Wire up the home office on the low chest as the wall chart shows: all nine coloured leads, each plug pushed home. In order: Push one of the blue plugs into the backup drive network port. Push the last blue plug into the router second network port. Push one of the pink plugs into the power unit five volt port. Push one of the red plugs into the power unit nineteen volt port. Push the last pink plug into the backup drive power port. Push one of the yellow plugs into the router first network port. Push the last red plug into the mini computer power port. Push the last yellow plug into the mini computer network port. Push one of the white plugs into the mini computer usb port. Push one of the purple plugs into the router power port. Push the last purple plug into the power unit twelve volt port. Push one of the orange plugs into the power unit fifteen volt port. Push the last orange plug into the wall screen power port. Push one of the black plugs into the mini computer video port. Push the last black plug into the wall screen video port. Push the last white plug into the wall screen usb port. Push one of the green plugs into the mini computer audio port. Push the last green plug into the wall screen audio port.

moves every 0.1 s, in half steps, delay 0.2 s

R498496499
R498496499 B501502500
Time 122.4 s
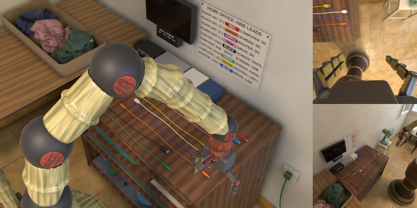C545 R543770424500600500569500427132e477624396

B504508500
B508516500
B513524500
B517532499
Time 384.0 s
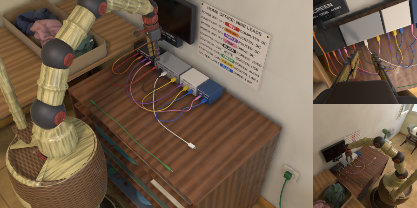C545 R495802629509600504537500407044e437678551

R538518388500532500500
R536518387498534499500
R535518389498534499500
R535518389498532499500
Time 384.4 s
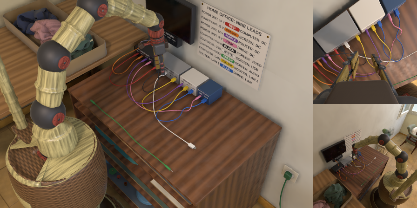C545 R503806606509600502515501401044e440674541

R538518388500532500500
R536518387498532499500
R536518387498532499500
R535518389498532499500
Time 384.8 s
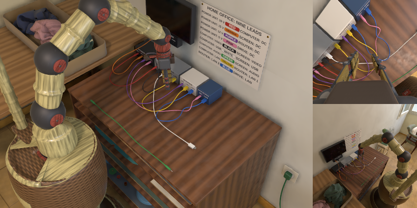C545 R510811584510600500492501400044e444672532

R535518389498532499500
R537518390498532499500
R537518390498532499500
R537520390498534499500
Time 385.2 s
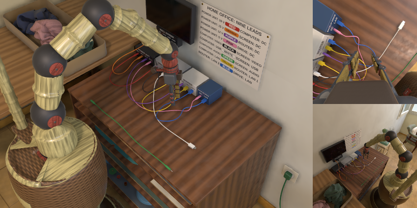C545 R517814564509600498472501404044e448672523

R535520389498532499500
R535520391498532499500
R534524393498530499500
R530536406498524499500
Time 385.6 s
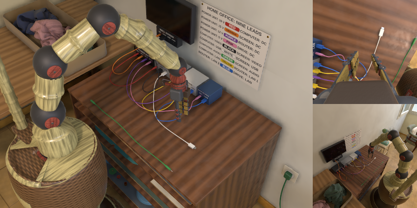C545 R525819541508600496451500413044e454673514

R526546422498516499500
R518544447
R509532469
R503516488499500497500
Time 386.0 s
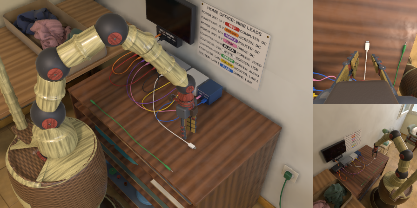C545 R531828522507600494438500422044e462679508

hold
hold
hold
hold
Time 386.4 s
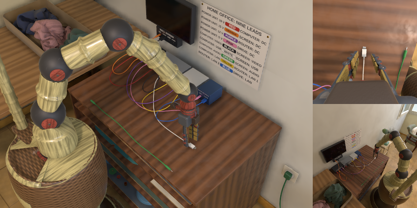C545 R532831521508600494438500422044e463680507

hold
hold
R497496503
hold
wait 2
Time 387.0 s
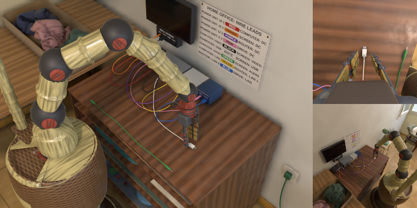C545 R532831521508600494438500422044e463680508

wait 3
R497500503500504500483
R495504507500508500500
R492506508500510500500
R493506506500512500500
R496512505
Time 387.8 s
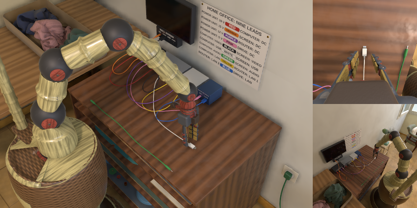C545 R531832522507600494434500425044e463681508

R497520503500504500500
R497522503
R497518501501502498500
R497510501
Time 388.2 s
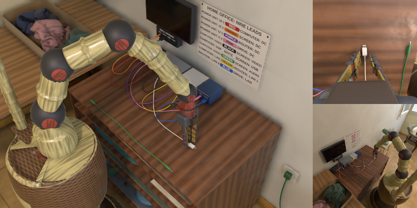C545 R531836523507600493431500427027e465684509

hold
hold
hold
hold
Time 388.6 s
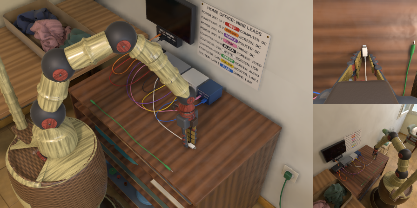C545 R531837523507600494431501428027e466684509

R496500498499500502485
hold
hold
R496500498498500499500
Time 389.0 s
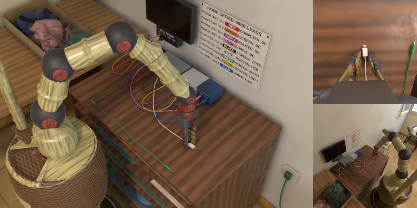C545 R531837523507600494431500428027e466684509

hold
hold
hold
R496500498
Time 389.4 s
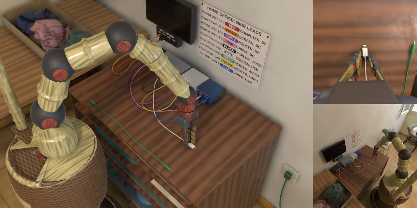C545 R531837523507600494431500428017e466684509

hold
hold
R494482500500498500500
R485464500500496500490
R467452501500488500500
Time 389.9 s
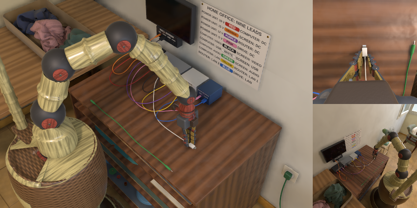C545 R531837523507600494431500428016e465684509

R442452504500480500500
R417454507500470500500
R403454509498464499500
R393456512497462501500
